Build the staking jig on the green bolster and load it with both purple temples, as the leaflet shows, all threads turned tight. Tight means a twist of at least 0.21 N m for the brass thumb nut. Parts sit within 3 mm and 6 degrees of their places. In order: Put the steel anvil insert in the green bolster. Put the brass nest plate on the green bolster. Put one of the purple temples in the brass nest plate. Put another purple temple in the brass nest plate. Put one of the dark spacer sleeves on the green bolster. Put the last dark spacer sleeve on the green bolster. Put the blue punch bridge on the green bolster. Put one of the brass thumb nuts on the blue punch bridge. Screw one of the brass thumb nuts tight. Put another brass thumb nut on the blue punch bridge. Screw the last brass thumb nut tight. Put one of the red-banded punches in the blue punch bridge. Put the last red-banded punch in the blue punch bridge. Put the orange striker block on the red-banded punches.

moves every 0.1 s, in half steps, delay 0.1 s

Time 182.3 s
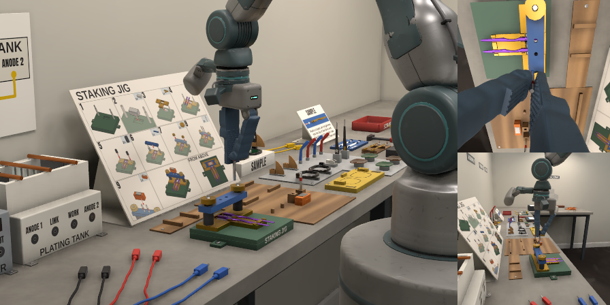C512 R500582612500600502431498572005e547457554

R479526471497470501500
R492518487499486502500
hold
hold
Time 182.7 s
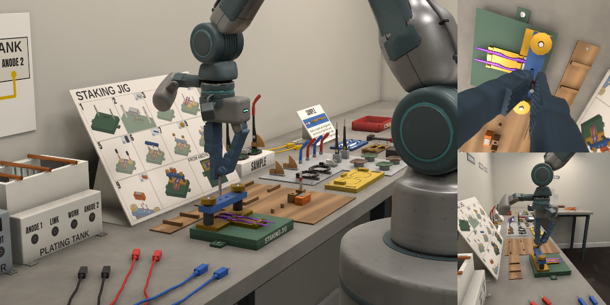C512 R494587605500600501415499552005e543458554

hold
hold
hold
R502498501
R503498502
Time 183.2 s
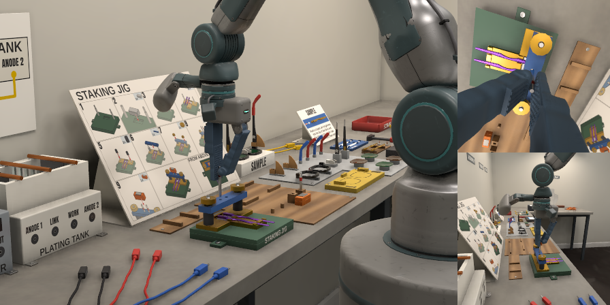C512 R494587605499600501415499552005e543458554

R504498501
hold
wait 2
R501500498
R501502498
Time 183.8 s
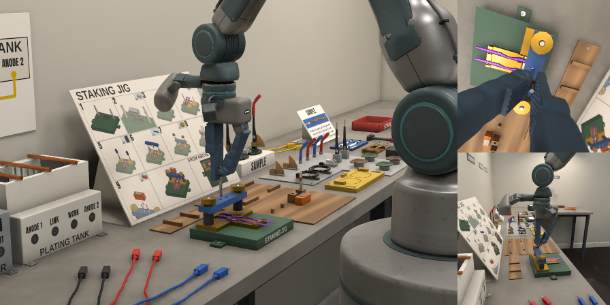C512 R494587605499600501415499552005e544458554

R501508498
R501512498
hold
hold
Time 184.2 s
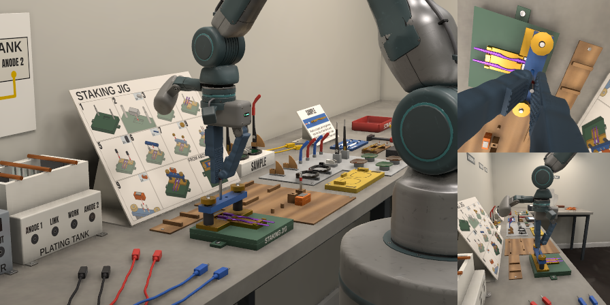C512 R494589605499600501415499552005e543459555

hold
R503516499
R500532500
R500536500
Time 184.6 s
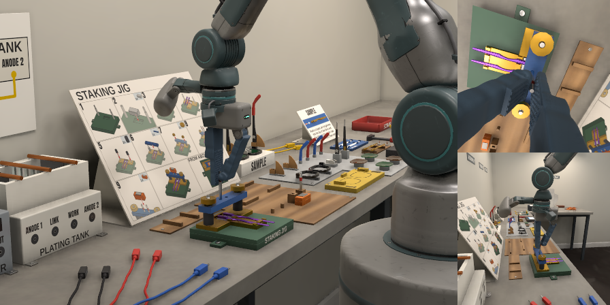C512 R494590605499600502415498552005e542459555

R501524498500500500510
R503512499499500502509
R503502499
hold
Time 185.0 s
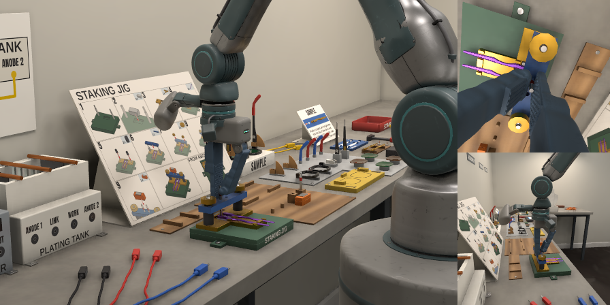C512 R494597605499600501415499552013e539462558

R501498498
R500498500
R497498501
hold
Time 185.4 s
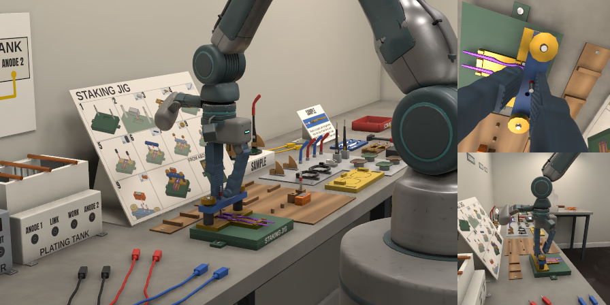C512 R494597605499600501415499552015e539462559

hold
hold
hold
R503494499
R503484499
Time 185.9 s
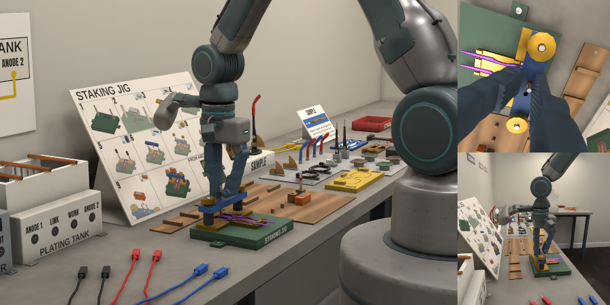C512 R494597606499600501415499552015e539462559

R501470498
R501454498
R505444503502502501500
R520446523500506500500
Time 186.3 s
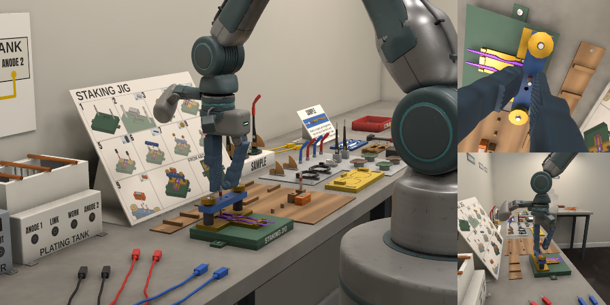C512 R494591605499600501415499552015e542460556

R541456547500512500500
R560474572500520500500
R572488587500524500500
R576500595500524500500
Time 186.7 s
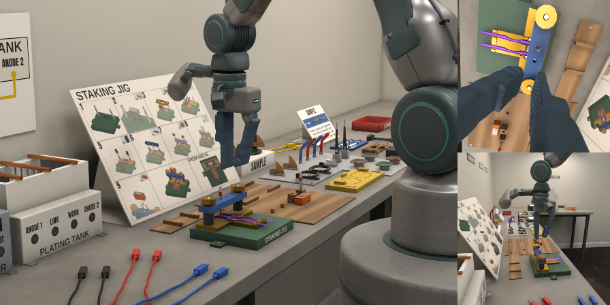C512 R501583614498600501420498559015e548458556

R576508595501524498500
R577514593501526498500
R577516593501526498500
R577520593501524498500
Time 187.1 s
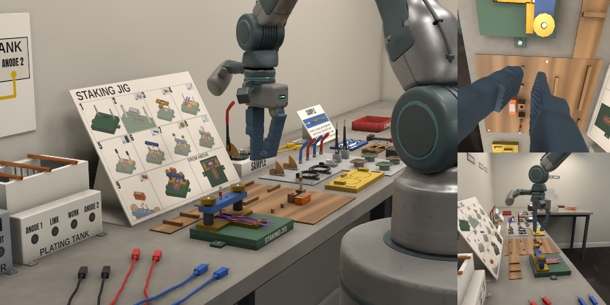C512 R516584634499600501432499573015e552462567

R574524591501524498500
R570530589501524498500
R564534580503522499500
R549534560503516499500
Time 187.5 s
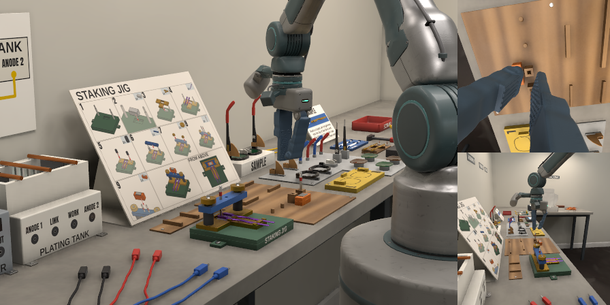C512 R532589654499600500446499584015e557469580

R529530536503508499500
R512518515501504498500
hold
hold
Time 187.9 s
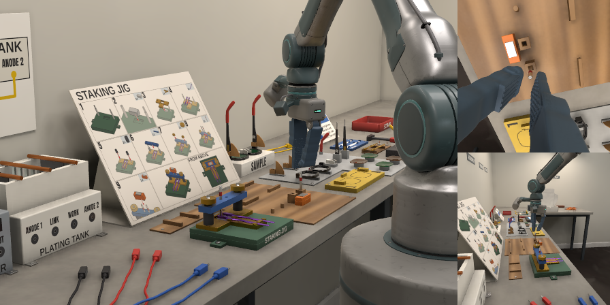C512 R539596663499600500453499588015e560475588

hold
hold
hold
R498496496
hold
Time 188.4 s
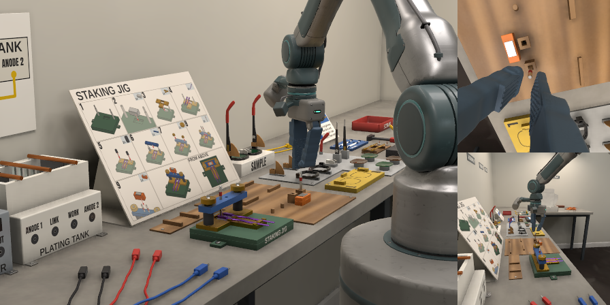C512 R539596663499600501453499588015e560475588

hold
R498498499
hold
hold
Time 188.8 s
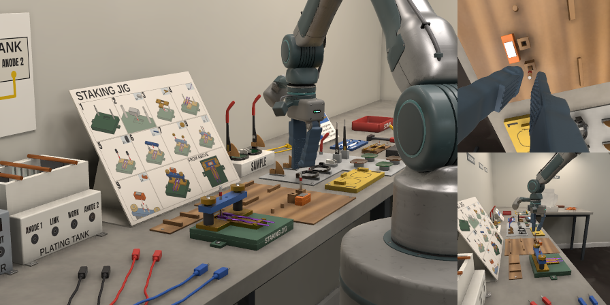C512 R539596663499600501453499588015e560475588

R499500497
R501506498
R501520498
R499530497
R501532496
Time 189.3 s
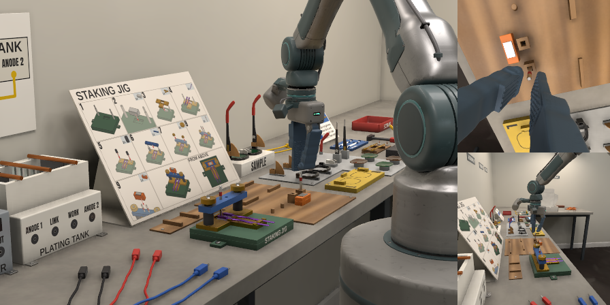C512 R539598663499600501453499588015e559476589

R502526494
R502512494
R501502496
hold
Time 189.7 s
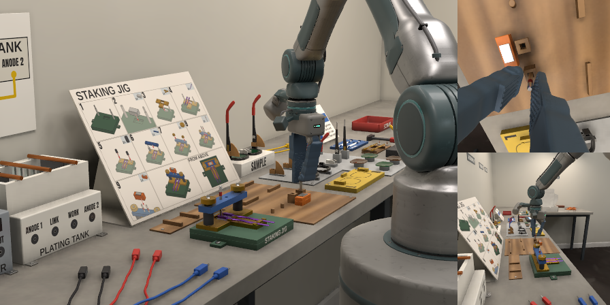C512 R539604663499600501453499588015e559478591

R499498497501500498485
hold
hold
hold
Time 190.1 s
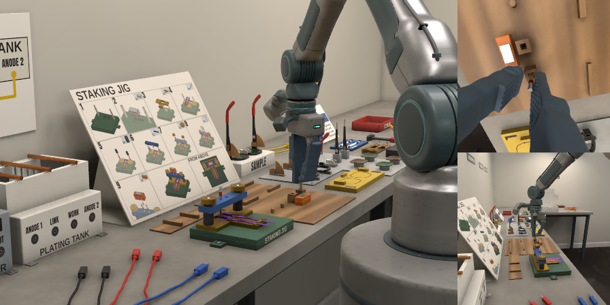C512 R539604662500600501453499588011e559478591

hold
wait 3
R498486499
R498474499
R499458497
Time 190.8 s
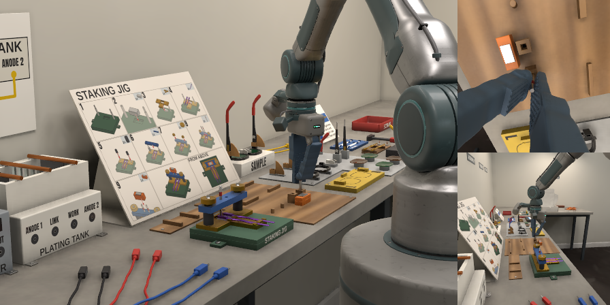C512 R539603662500600501453499588005e559478591

R498450496502498501500
R488440482502494501500
R474434463500490500500
R454436440500484500500
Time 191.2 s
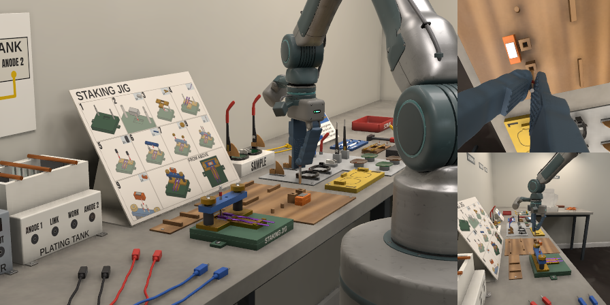C512 R539594661499600502451498587005e559473586

R439448422500478500500
R431462410500476500500
R427472407499476502500
R427480407499474502500
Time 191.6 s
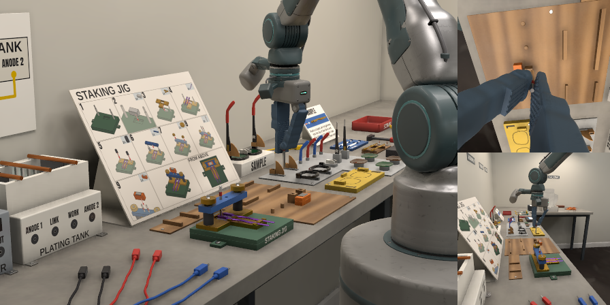C512 R527583647500600503439498580005e556464573

R426486406497474501500
R427494405497474501500
R426502406499474502500
R431512410499474502500
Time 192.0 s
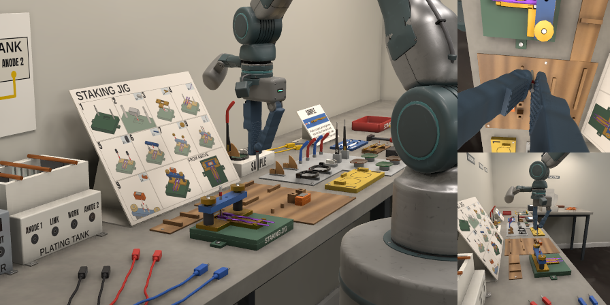C512 R511580628499600502426498567005e552459561

R437518419499476502500
R454526443499484502500
R472530467499490502500
R490520483
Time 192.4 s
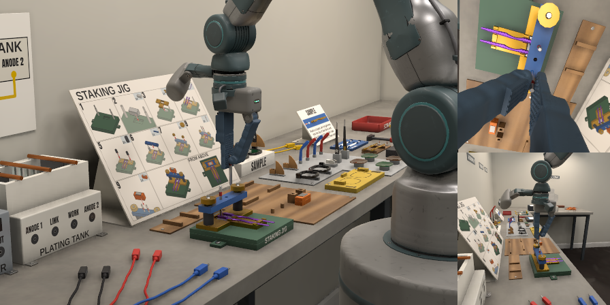C512 R498584612499600502416498554005e546458555

R499506494
hold
hold
hold
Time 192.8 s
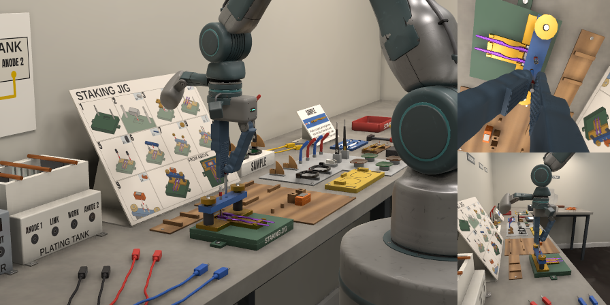C512 R497587610498600501415498552005e545459556

hold
R503498499
R504498501
hold
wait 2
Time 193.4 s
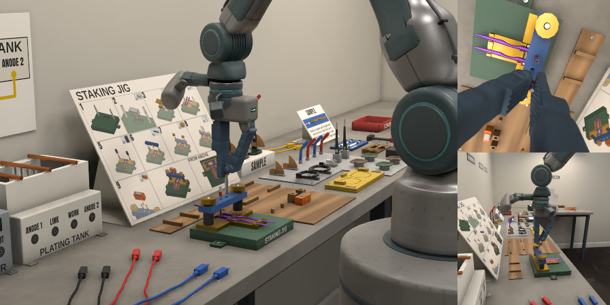C512 R497587610498600501415498552005e545459556

R501500498
R501504498497500501500
R501508498
R500510500
R501508498
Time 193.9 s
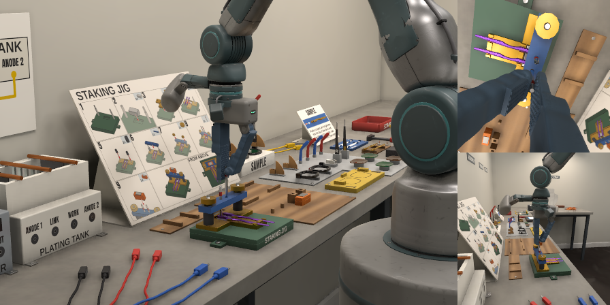C512 R497589610498600500415498552005e544459557

hold
hold
hold
R501514498
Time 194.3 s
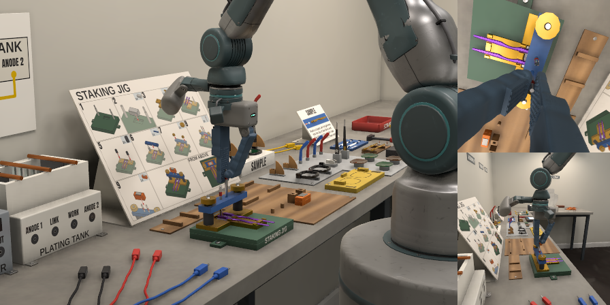C512 R497590610498600500415498552005e544460558

R503530499
R503534499
R500526500500500500510
R501514498502500501509
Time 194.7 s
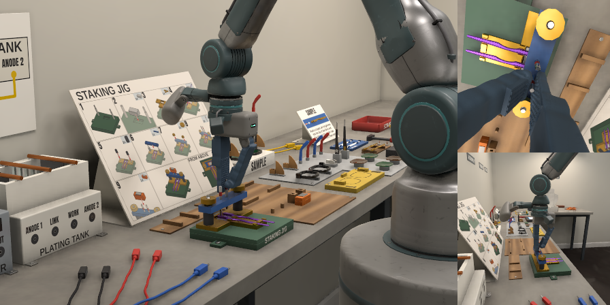C512 R497595610498600500415498552005e542462560

hold
hold
hold
R500498500
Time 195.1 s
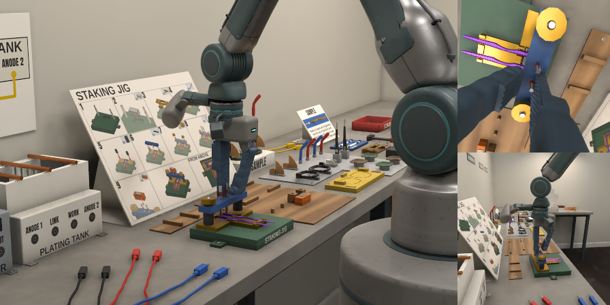C512 R497597610498600501415498552015e541462561

R497498501
hold
hold
hold
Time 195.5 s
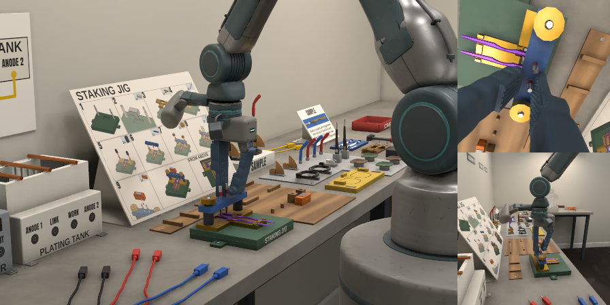C512 R496597610498600501415498552015e541463561

R503482499
R503468499
R503452499
R504446501500504500535
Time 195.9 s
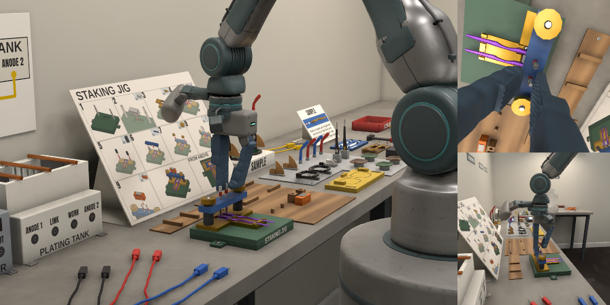C512 R497593610498600501415498552015e542461559

R519452515500518500500
R536464532500534500500
R554484549498550499500
R563500560500560500500
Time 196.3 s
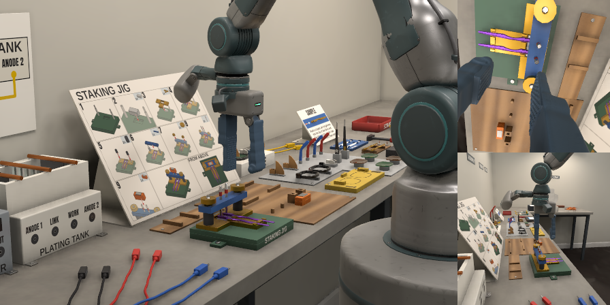C512 R502584615498600501425498566050e547458557

R568512563500564500500
R570516564501564498500
R569520561499564497500
R567524562501564498500
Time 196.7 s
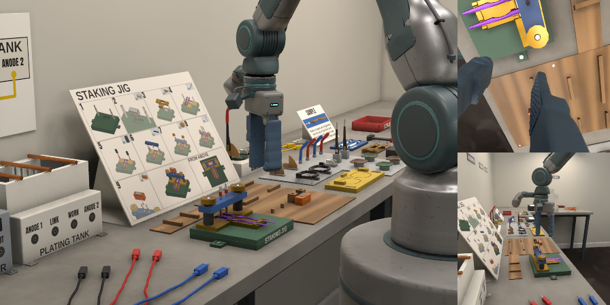C512 R516587628498600501462498593050e552460564

R567528562501564498500
R567530562501562498500
R567532562501562498500
R565534558501562498500
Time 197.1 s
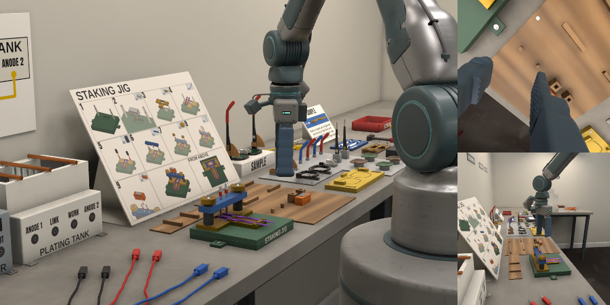C512 R530593642498600501508500600050e556465573

R561538556501558498500
R555540551501552498500
R540536537501538498500
R524530521501524498500
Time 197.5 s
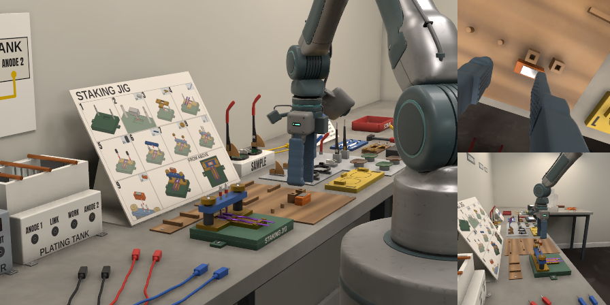C512 R542602653499600501547500588050e560472584

R510516507
R503504499
hold
R499496497500500500500
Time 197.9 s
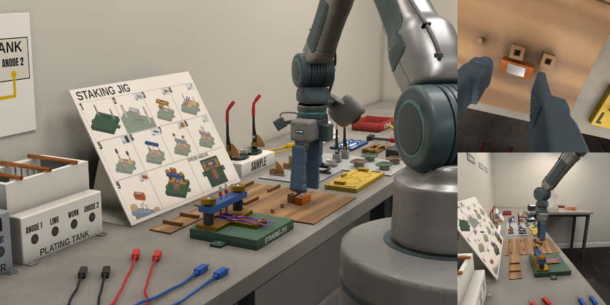C512 R544605655499600501553499585050e561475588

hold
hold
R499504497
R499510497
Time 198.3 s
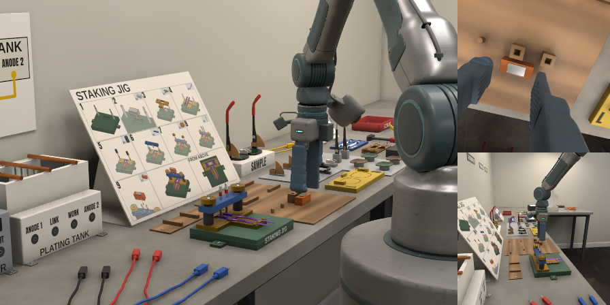C512 R544605655499600501553500585050e561475588

R499518497
R499522497
R499522494
R497518493
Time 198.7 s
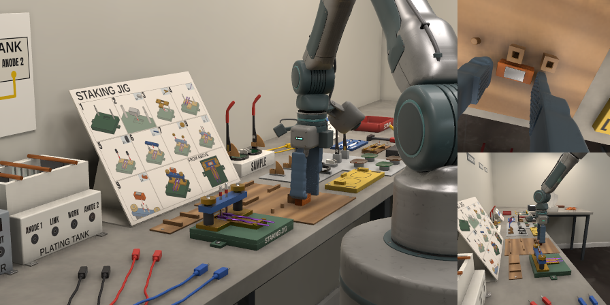C512 R544610655499600501553500585050e561477590

hold
hold
R499498497
R499498497500500500460
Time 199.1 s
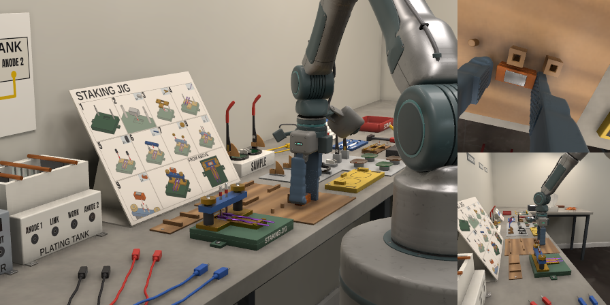C512 R544612655499600501553500585050e560478591

R499498497500500500460
R501496498500500500460
R501496498500500500490
R499496497500500500490
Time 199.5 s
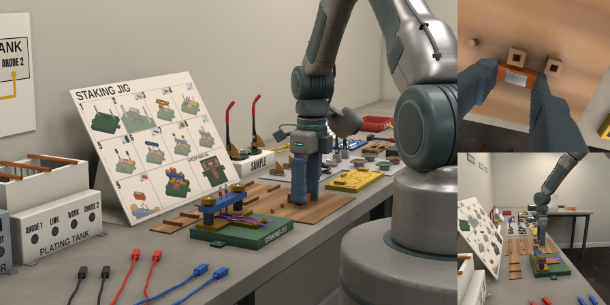C512 R544612655499600501553500585043e560478591

R499498497501500498490
hold
hold
hold
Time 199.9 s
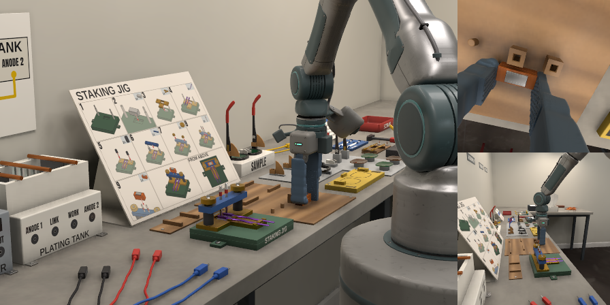C512 R544612655500600501553499585043e560478591

hold
hold
hold
R498498496
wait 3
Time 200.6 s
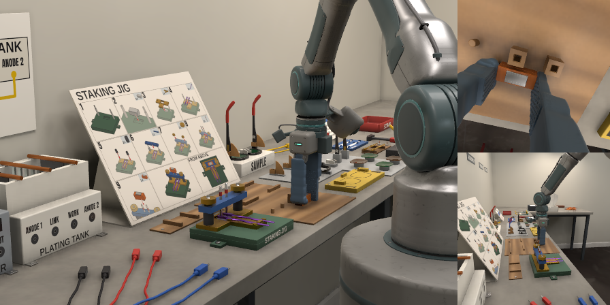C512 R544612655500600501553499585043e560478591

R499488497
R499476497
R499462497
R496452495
R483440482
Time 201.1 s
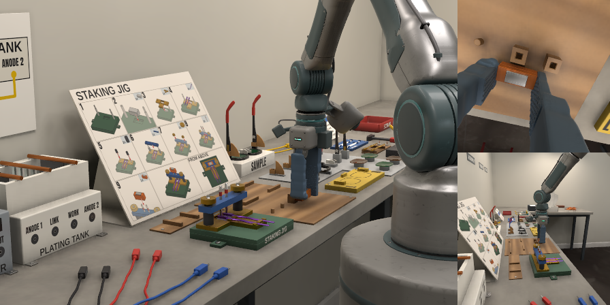C512 R544608654500600501553499585043e560476589

R465434462
R445434439
R429440423
R420446415
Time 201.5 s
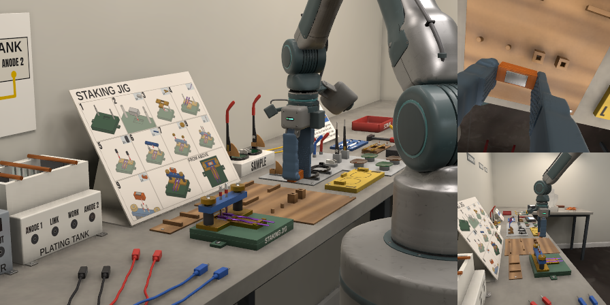C512 R537596648500600501553499585043e559468579

R418454413
R418462411499498502500
R416466410
R418474411
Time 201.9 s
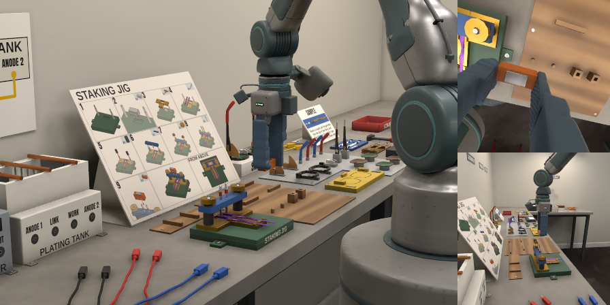C512 R520586630500600502553498585043e554460565

R423484417
R442498436
R461510457
R482510480
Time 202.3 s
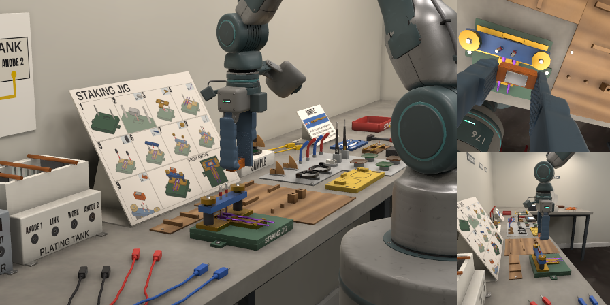C512 R505583614500600502553498585043e549457555

hold
hold
hold
hold
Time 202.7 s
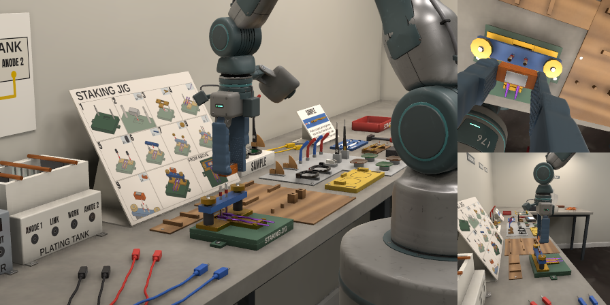C512 R502585611499600501553499585043e548457555

hold
R495506497500498500500
R491516496
R488518497500496500500
R489512498
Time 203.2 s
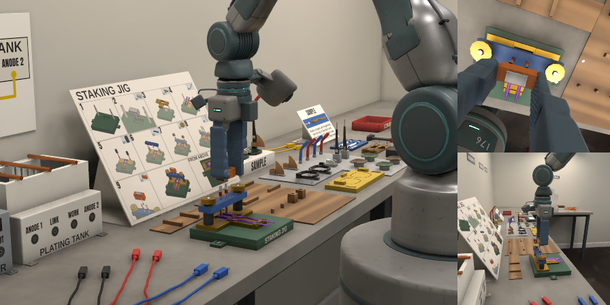C512 R501587611500600501552499586043e547458556

hold
R499502497
R501506498
R503510499
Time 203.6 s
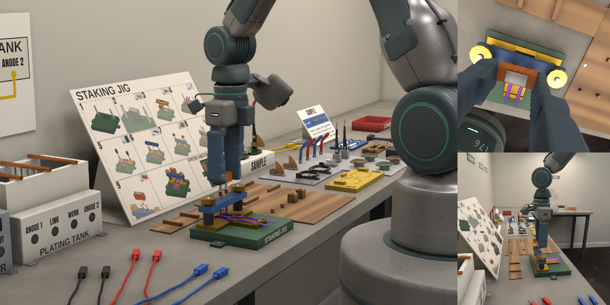C512 R500589611500600501551499586043e545459557

R503508499
hold
R501496498
hold
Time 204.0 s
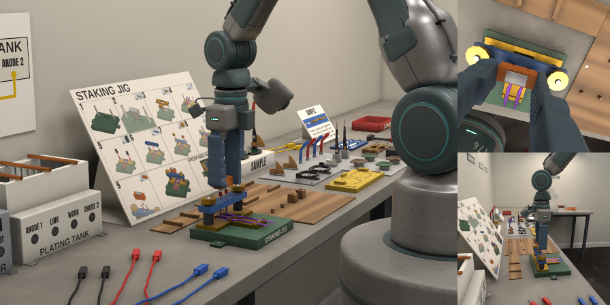C512 R500591611500600501551499586043e544460558

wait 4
R503498499
hold
hold
R501496498
R501500498
R501506498500502500500
R501510498500504500510
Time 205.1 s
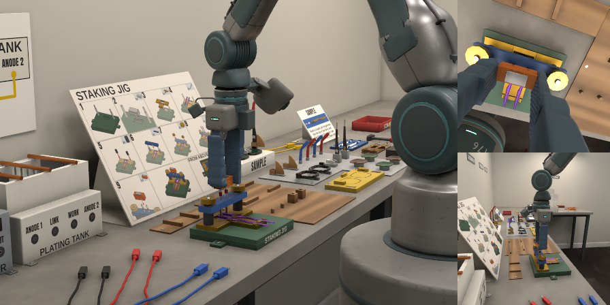C512 R500591611500600501551499586043e544460558

R501504498500502500506
hold
hold
R503498499
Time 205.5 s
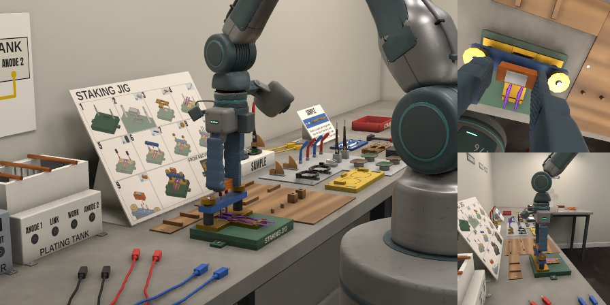C512 R500592611500600501552499585049e544460559

R503498502
hold
hold
hold
R501486498
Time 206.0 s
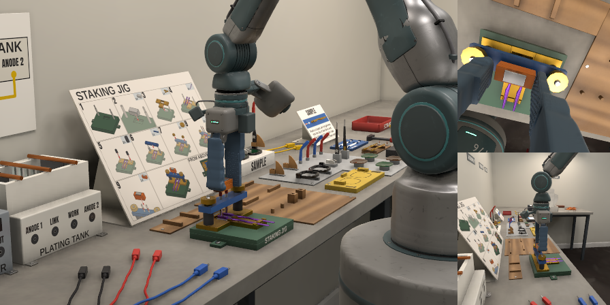C512 R500592611500600501552499585049e544460559

R503474499
R503462499
R504456498500500500511
R507446493
